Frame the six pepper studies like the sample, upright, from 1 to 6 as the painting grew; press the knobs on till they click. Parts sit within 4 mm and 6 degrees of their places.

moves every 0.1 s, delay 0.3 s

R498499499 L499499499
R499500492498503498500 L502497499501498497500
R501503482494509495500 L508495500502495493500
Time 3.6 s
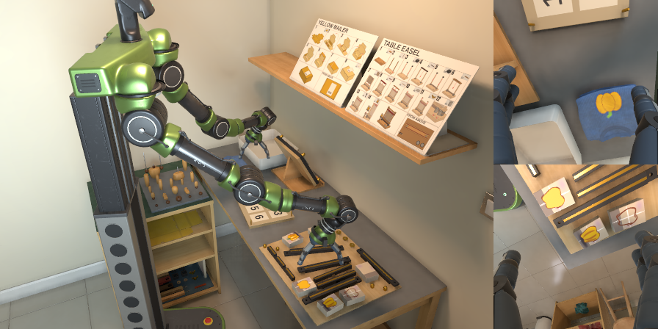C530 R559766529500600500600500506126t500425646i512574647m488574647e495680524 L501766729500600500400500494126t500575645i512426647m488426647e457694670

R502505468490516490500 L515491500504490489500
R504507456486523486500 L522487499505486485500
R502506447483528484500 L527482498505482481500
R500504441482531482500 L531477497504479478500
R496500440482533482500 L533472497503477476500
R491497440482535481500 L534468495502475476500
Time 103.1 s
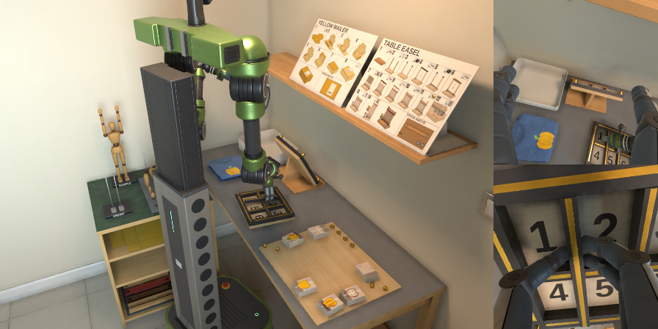C530 R516808692501600498527497404011t500486645i512513647m488514646e501713601 L486673758574555539553489416126t500575645i512426647m488426647e430711697

hold
R500497499
hold
R500501499
hold
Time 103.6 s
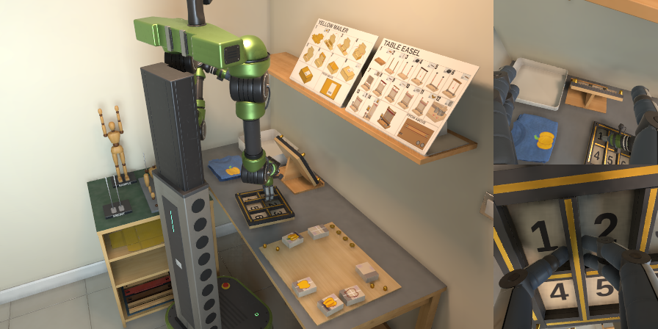C530 R516807692502600498527497404011t500486645i512513647m488514646e501713600 L486673758574555539553489416126t500575645i512426647m488426647e430711697

hold
R500501499
hold
R500501498
hold
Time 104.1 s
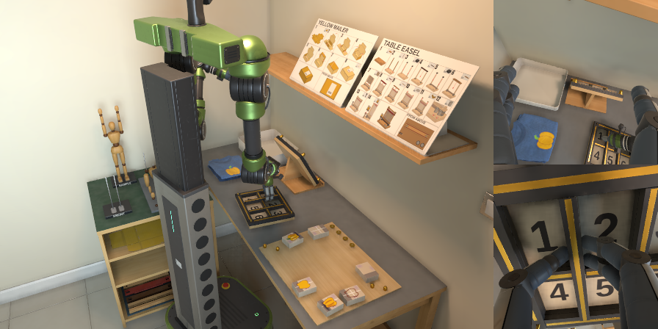C530 R516807692502600498527497404011t500486645i512513647m488514646e501713601 L486673758574555539553489416126t500575645i512426647m488426647e430711697

R500501499
hold
hold
hold
R500501499
R500503499
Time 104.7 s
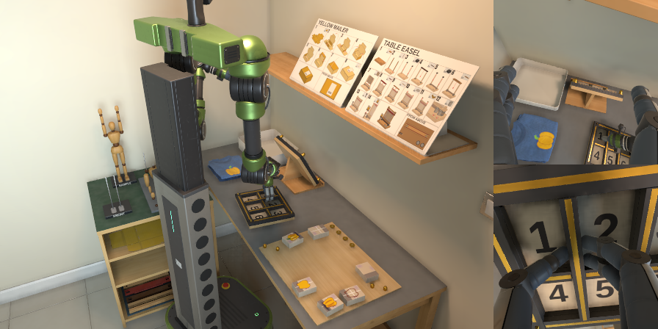C530 R516808692501600498527497404011t500486645i512513647m488514646e502713601 L486673758574555539553489416126t500575645i512426647m488426647e430711697

R500504499
R500504499t500508497i500492497m500492497
Rt500503499i500497499m500497499
Rt500499500i500501500m500501500
Rt500498500i500502500m500502500
Rt500497500i500503500m500503500
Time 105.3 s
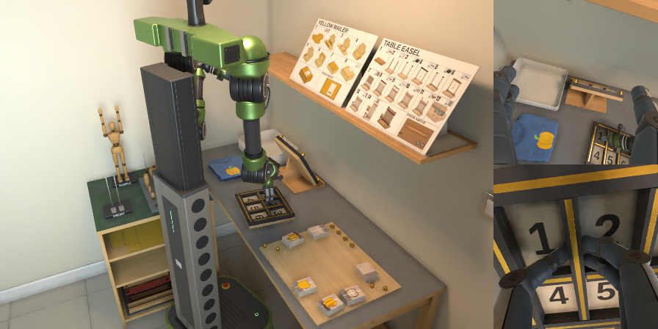C530 R516809692502600498527497404012t500485645i512514647m488514646e502713602 L486673758574555539553489416126t500575645i512426647m488426647e430711697

Rt500497500
Rm500502500
Rm500501500
Rt500497501m500499500
R499496499t500496501m500499500
R499491499
R500483499i500501500
R502478496t500501500i500502500m500501500
R512476482t500501500
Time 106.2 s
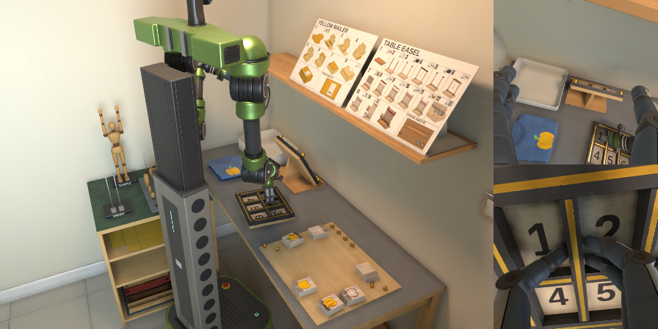C530 R517809692501600498527497404018t500482645i512517647m488517646e502713602 L486673758574555539553489416126t500575645i512426647m488426647e430711697

R525478464t500497500i500505500m500505500
R537481446500499500500t500487500i500513500m500513500
R545483435t500479500i500520500m500521500
R549485429t500475500i500525500m500526500
R550486427500499500500t500478500i500523500m500523500
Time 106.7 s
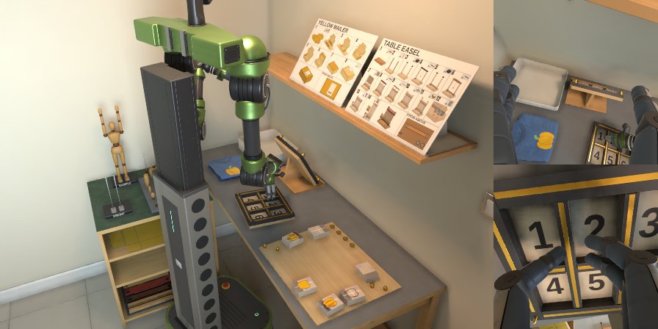C530 R521801686502600498527498404024t500479645i512520647m488520646e499714592 L486673758574555539553489416126t500575645i512426647m488426647e430711697

R551486426500498500500
R551486426i500508499m500508500
R552486426500498500500
R551487426
R552488426500498500500
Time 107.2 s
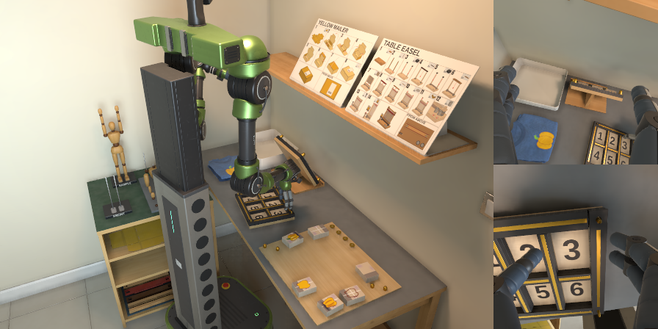C530 R541796659501600499529499404083t500449646i512550647m488549647e490713581 L486673757574555539553489416126t500575645i512426647m488426647e430711697

R552488426
R552488425
R553488425499499500500
R552488424499498500500
R553488424
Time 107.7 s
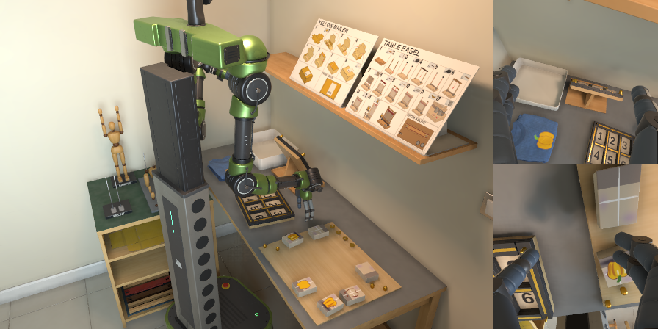C530 R559791635500600500531500405086t500448646i512551646m488551647e488713585 L486673758574555539553489416126t500575645i512426647m488426647e430711697

R553489424499498500500
R553489424
R553489424
R553489424499499500500
R552490425499498500500
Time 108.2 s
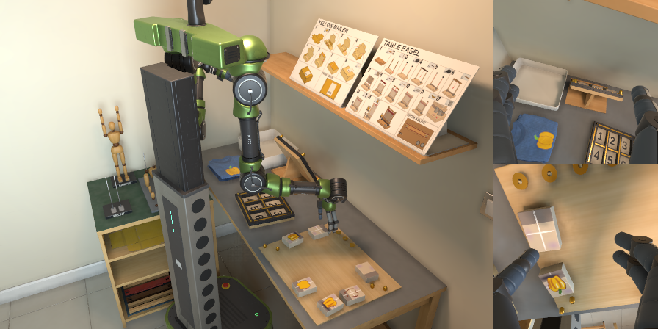C530 R582786604500600500533500405086t500448646i512552646m488551647e505714590 L486673758574555539553489416126t500575645i512426647m488426647e430711697

R550491428
R545493434
R539494442500499500500
R531497454
R523499466500499500500
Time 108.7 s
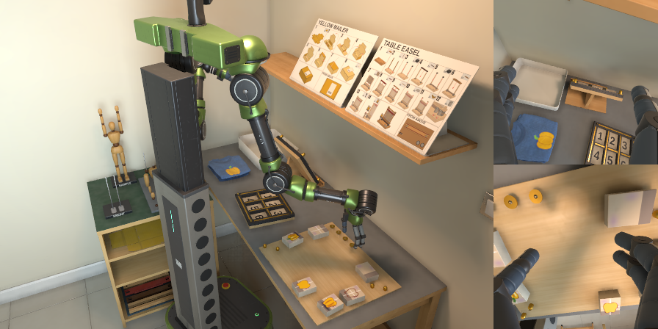C530 R603783576500600500534500406086t500448646i512552646m488551647e530708581 L486672757574555539552489416126t500575645i512426647m488426647e430711697

R513500479
hold
hold
hold
hold
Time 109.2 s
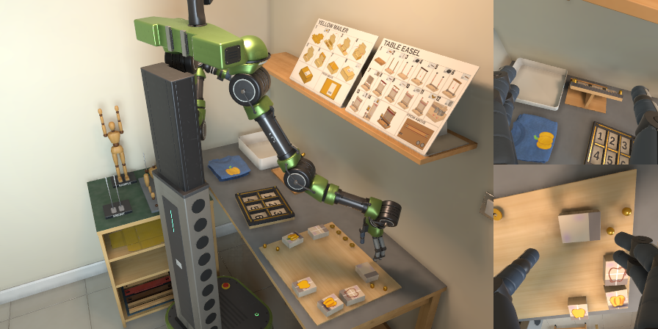C530 R614783561500600501535501407087t500448646i512552646m488551647e543701573 L486672757574555539553489416126t500575645i512426647m488426647e430711697

hold
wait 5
R499501501 L498502500
R499508501e500508501 L498508500e500509500
R499517500e501517500 L499518500e500517500
R499526500e501525500 L499527500e500526499
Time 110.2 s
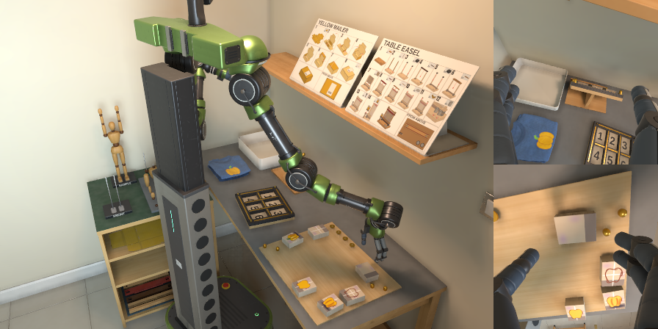C530 R615783560500600500536500407087t500448646i512552646m488551647e544700573 L486672757574555539553489416126t500575645i512426647m488426647e430711697

R499532500e502527499 L499532500e500530497
R499533500e502528500 L499533500e500530496
R499530500e501528500 L498531499e500529498
R499523499e499530501 L498524499e501528504
R499514499e498523501 Le501520506
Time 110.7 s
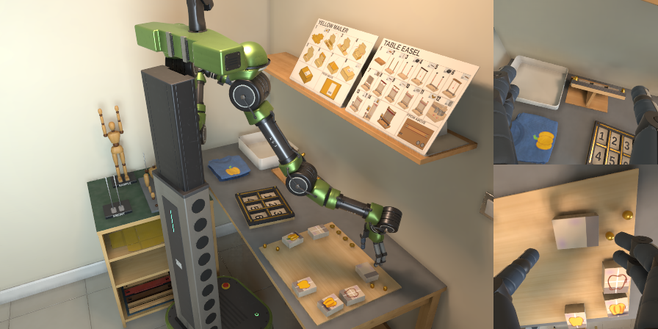C530 R615791560500600500536500407087t500448646i512552646m488551647e544709573 L486681757574555539553489416126t500575645i512426647m488426647e430720696

L498506500
R499501500
hold
hold
R499507501
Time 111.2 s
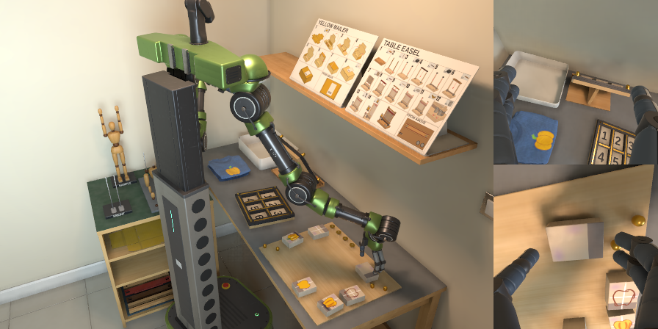C530 R615798560500600500536500407087t500448646i512552646m488551647e544717573 L486688757574555539553489416126t500575645i512426647m488426647e430727697

R499514501
R499520501499499500500
R499521500
R499518500
R499514500500500500500
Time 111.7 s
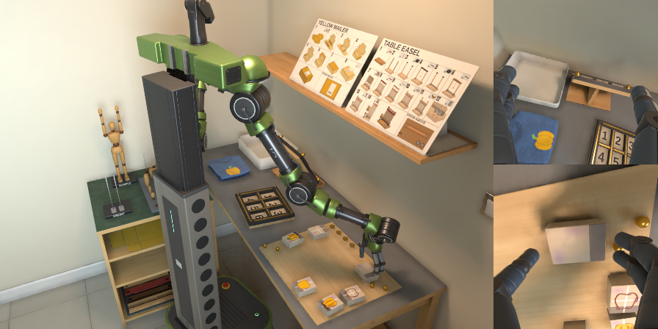C530 R615801560500600500536500407087t500448646i512552646m488551647e545716573 L486688757574555539553489416126t500575645i512426647m488426647e430727697

R499509500
hold
hold
Rt500504500i500495500m500496500
Rm500495500
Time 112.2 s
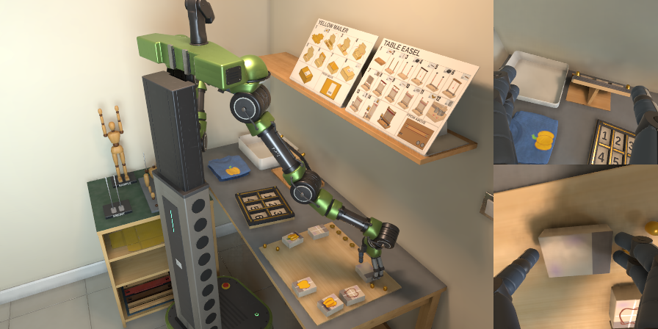C530 R615807560500600500536500407087t500448646i512552646m488551647e548714571 L486688757574555539553489416126t500575645i512426647m488426647e430727697

Rt500505500i500495500
Rt500502500m500498500
Rt500506500i500495500m500496500
Rt500509500i500493500m500493500
Ri500493500
Rt500509500i500492500m500493500
Rt500506500i500494500m500495500
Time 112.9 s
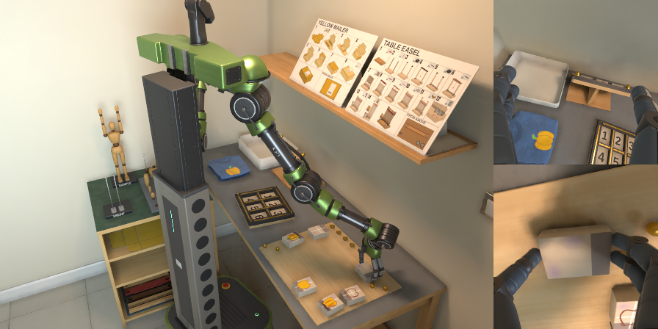C530 R615808560500600500536500407075t500454646i512546646m488546647e549713571 L486688757574555539553489416126t500575645i512426647m488426647e430727697

Rt500504500i500496500m500497500
Rt500502500i500497500m500498500
Rt500501500i500498500
Rm500499500
R499498500t500501500i500499500
R499494500t500501500
R499489500500500499500m500500499
R497483503499498496500
R494479507497495492500t500501500
R487477516495489488500m500499500
R480478525494483485500
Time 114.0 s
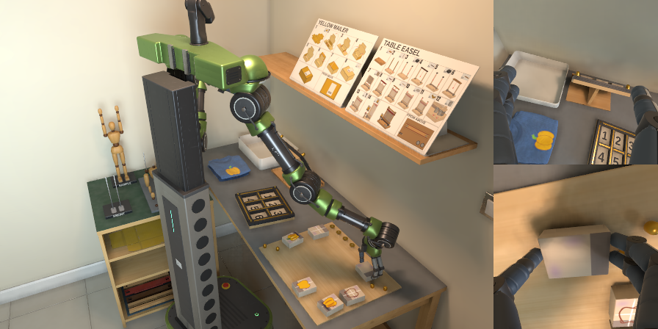C530 R615805560501600500536499407075t500454646i512545646m488546646e546715572 L486688757574555539553489416126t500575645i512426647m488426647e430727697

R472479536493475484500i500499500
R467481545492468484500
R464484550493463485500t500501500
R463486553493460487500m500500501 L499500500
R462489553494459489500
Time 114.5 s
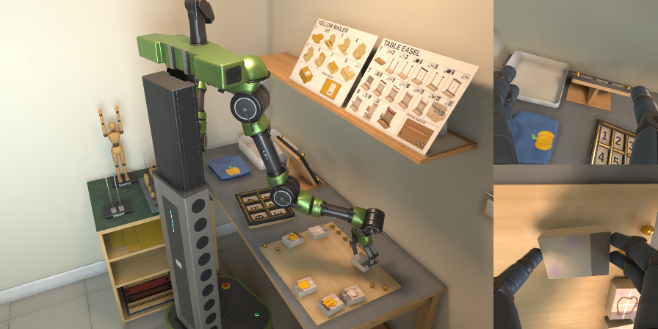C530 R608797570520598495556484419076t500453646i512546646m488546646e525726582 L486688757574555539553489416126t500575645i512426647m488426647e430727697

R462490554494458490500m500499500
R462492553495457492500t500503500i500497500m500497500
R463493552496457493500t500505500i500496500m500496500
R464494550496457494500m500497500
R465495549497457494500t500504500m500498500
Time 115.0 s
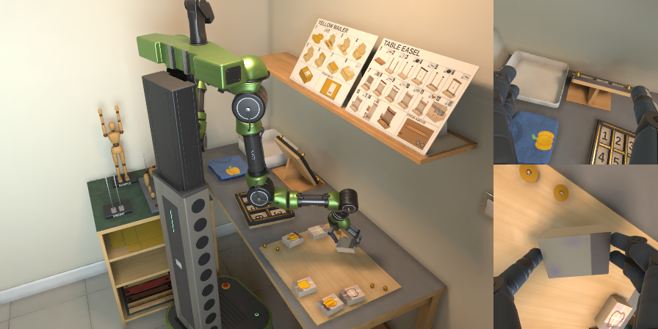C530 R593793591537593503586467461076t500453646i512546646m488546647e502730590 L486689757574555539553489416126t500575645i512426647m488426647e430727697

R466496548497456495500t500502500i500497500
R467497547497456495500i500498500m500499500
R468497546497456495500t500501500
R469498545497456495500
R470498544497456496500i500499500
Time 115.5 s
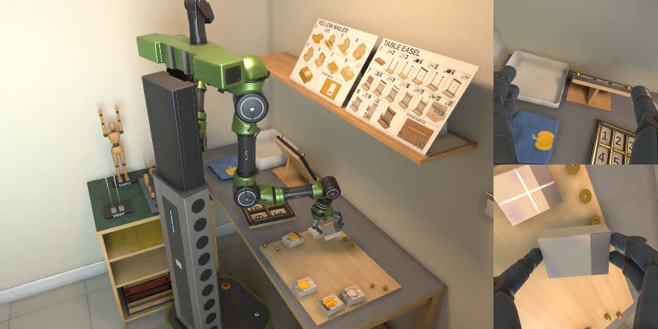C530 R581791609538591518591460511075t500454646i512545647m488546647e491730589 L486689758574555539553489416126t500575645i512426647m488426647e430727697

R470498543497456496500t500501500
R471498543497457496500m500500499
R471499542497457495500m500500499
R472499542497457495500m500499500
R472499541497456495500m500499501
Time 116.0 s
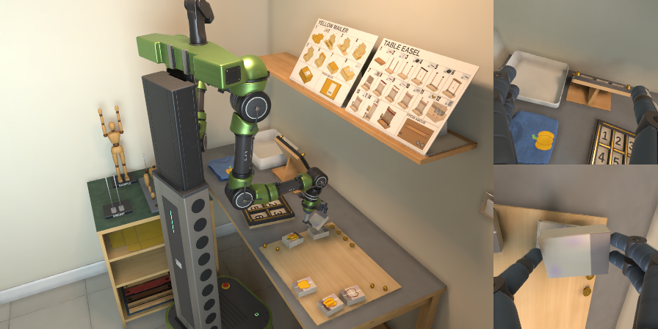C530 R567790629526590535562456565076t500453646i512545647m488546647e486729584 L486689758574555539553489416126t500575645i512426647m488426647e430727697

R473499541497456495500
R473500541497456494500
R473500541497456494500t500503500i500498500m500498500
R473500542497457494500t500504500i500497500
R473500542497457494500m500497500
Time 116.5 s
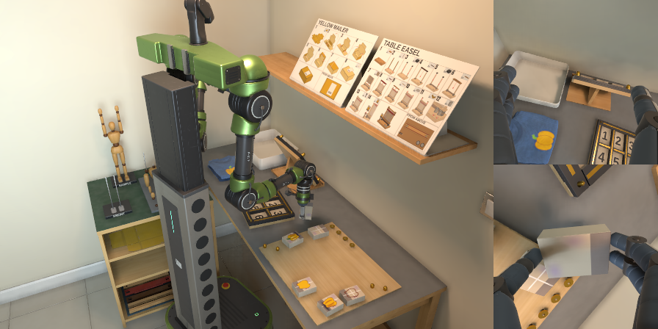C530 R557790643511590542517457589076t500453646i512546646m488546647e487729581 L486689758574555539553489416126t500575645i512426647m488426647e430727697

R473501542497457493500
R472501541496457493500t500503500m500498500
R472501542496457492500t500502500i500498500m500499500
R472502542495457492500
R472502542495457491500t500501500
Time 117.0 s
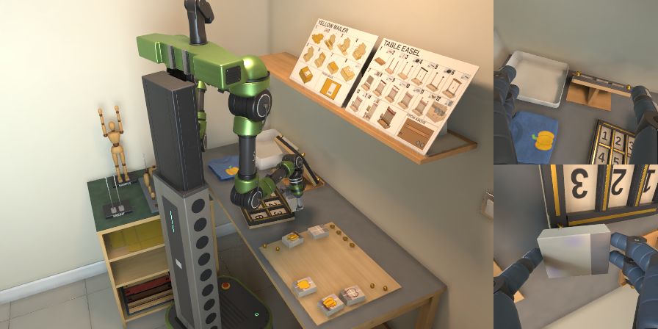C530 R545791661493592538456463582075t500453646i512545647m488546647e494729582 L486689758574555539553489416126t500575645i512426647m488426647e430727697

R472503542495457491500
R472503543494458490500i500499500
R471504543493458490500
R471504543493458489500t500502500i500498500
R471506543492459489500
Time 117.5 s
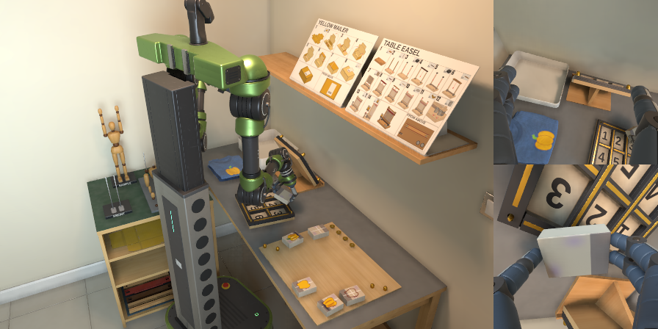C530 R534792678486596524414476546076t500453646i512545647m488546647e499730590 L486689758574555539553489416126t500575645i512426647m488426647e430727697

R472507541492461489500
R474508537492465489500
R477509532493469490500
R482511525494476492500
R487512518496483494500
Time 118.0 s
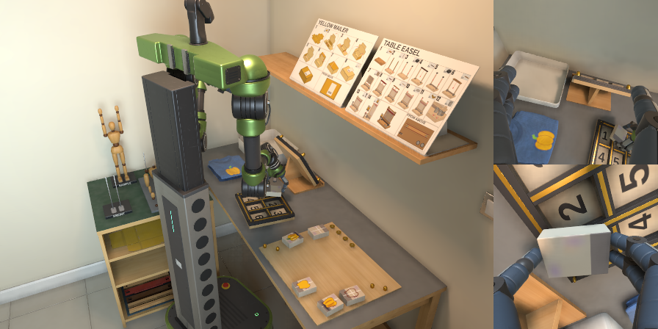C530 R523795694492599507400493495076t500453646i512546647m488546647e500729603 L486689758574555539553489416126t500575645i512426647m488426647e430727697

R492509510497490497500
hold
hold
hold
hold
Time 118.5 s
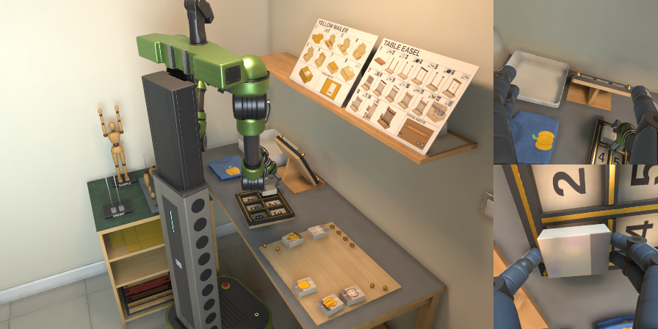C530 R518799701500600500404500473076t500453646i512546647m488546647e499728610 L486689758574555539553489416126t500575645i512426647m488426647e430727697

R500499499501500500500
hold
R500499499498500501500
R501499500494500504500
R502500500492500505500
R502502500
R501503500
R501503501
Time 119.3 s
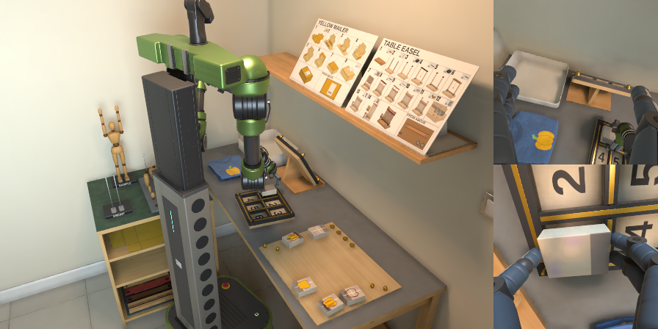C530 R518799701498600497404497472076t500453646i512546647m488546647e500727614 L486689758574555539553489416126t500575645i512426647m488426647e430727697

R501501502
R502501502
R501501500502500499500
R500502498505500498500
R499503497507500497500
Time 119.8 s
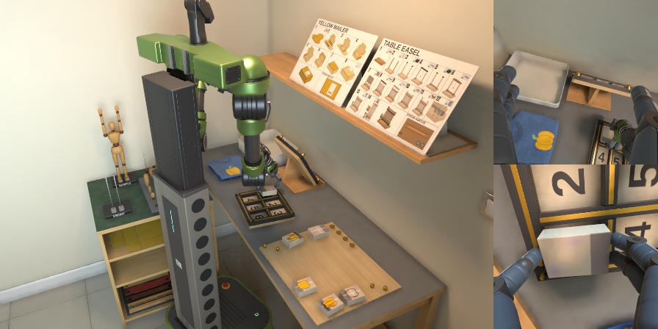C530 R518800702495600493404493472076t500453646i512546646m488546647e500726616 L486689758574555539553489416126t500575645i512426647m488426647e430727697

R499504496508500497500
R499505496507500498500
R498507496505500499500
R498508497
R498509497
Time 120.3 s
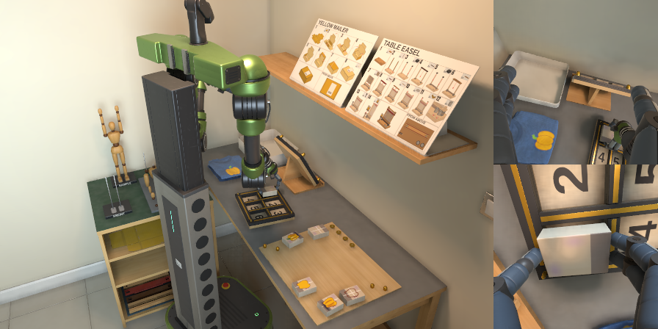C530 R518802701498600499404498472076t500453646i512546646m488546647e499727612 L486689758574555539553489416126t500575645i512426647m488426647e430727697

R499507498
hold
hold
hold
hold
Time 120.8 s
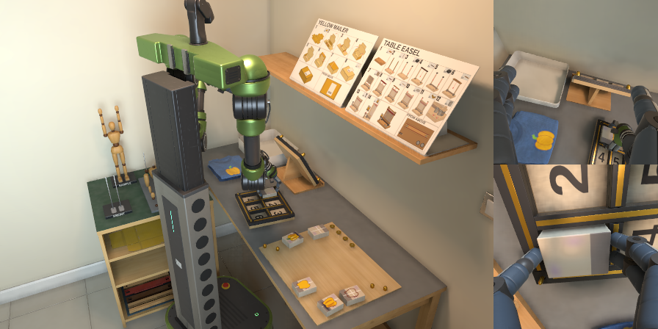C530 R518805701498600502404499472076t500453646i512546646m488546647e499728611 L486689758574555539553489416126t500575645i512426647m488426647e430727697

hold
R500500498
hold
hold
R501499498t500501500i500499500
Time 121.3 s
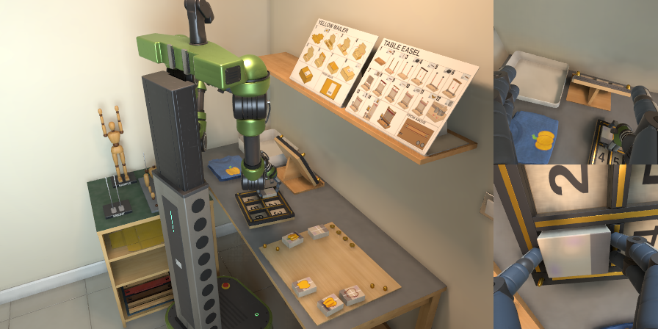C530 R518805701498600502404499472076t500453646i512545646m488546647e499728611 L486689758574555539553489416126t500575645i512426647m488426647e430727697

Rt500501500i500499500m500500501
Rt500498500i500502500m500502500
Rt500497500i500503500m500503500
Rt500496500i500504500m500504500
Ri500504500m500503500
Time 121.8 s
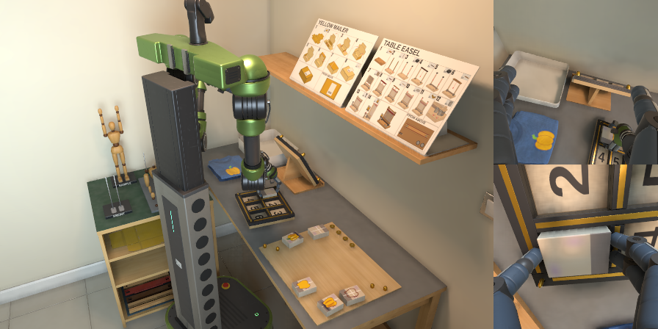C530 R518805701498600502404499472076t500453646i512546646m488546647e499728610 L486689758574555539553489416126t500575645i512426647m488426647e430727697

hold
Rm500501499
R499497499
R499493499
R499487499
R500480499
R507478490500499499500
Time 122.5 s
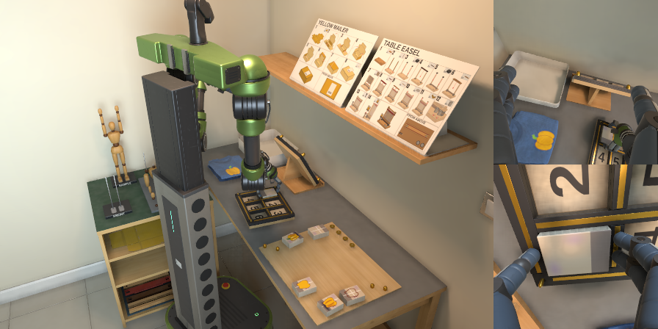C530 R518805701498600502404499472084t500449646i512551647m488550647e499728610 L486689758574555539553489416126t500575645i512426647m488426647e430727697

R518480474499499499500
R531485455498498499500t500498500i500501500m500501500
R541490440498498499500
R546493432498498499500t500499500
R549495428498498499500
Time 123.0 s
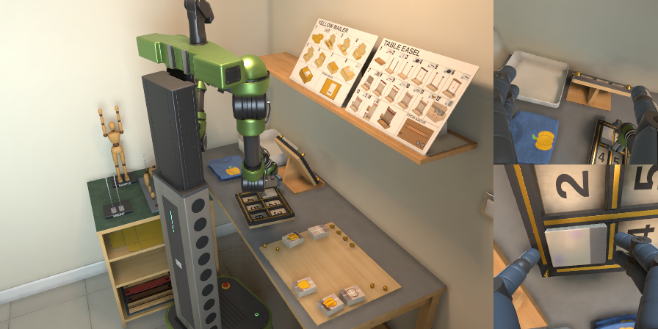C530 R521798697499600502404500471085t500449646i512551647m488550646e500729603 L486689758574555539553489416126t500575645i512426647m488426647e430727697

R549497427498497499500
R549498427497497499500
R549499427497497498500
R550499427497497498500
R549501427497497498500
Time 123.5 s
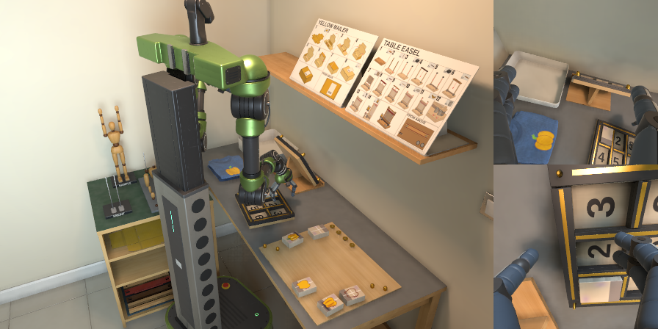C530 R540796671499600499405499468087t500448646i512551647m488551647e496730583 L486689758574555539552489416126t500575645i512426647m488426647e430727697

R549502428
R546503433498498498500
R541504440498498498500
R534505450498498498500
R526507462
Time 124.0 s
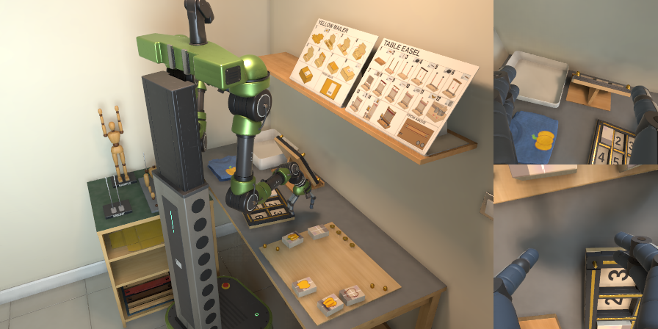C530 R560796644500600496407499464087t500448646i512551647m488551647e485728576 L486689758574555539553489416126t500575645i512426647m488426647e430727697

R517507474
R509505485499500499500
R504502493499500499500
hold
hold
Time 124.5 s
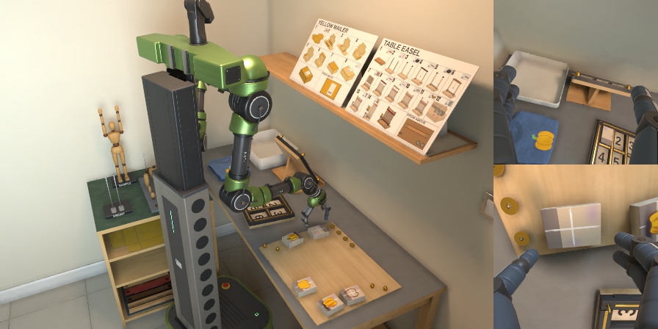C530 R572798628502600494407500463087t500448646i512551647m488551647e482728580 L486689758574555539553489416126t500575645i512426647m488426647e430727697

hold
R500507499
R500514499
R500520498
R500522499
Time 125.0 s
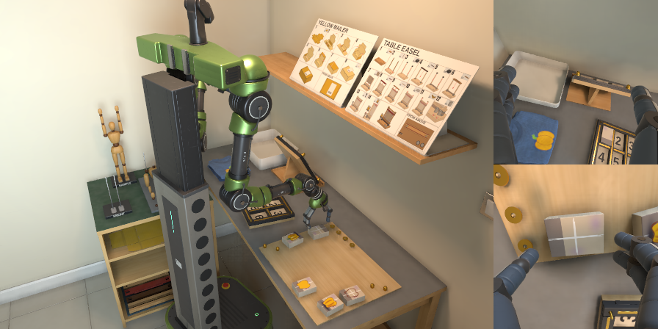C530 R572799627503600494407500463087t500448646i512551647m488551647e482728580 L486689758574555539553489416126t500575645i512426647m488426647e430727697

R499519499
R499515499
R499509499
hold
hold
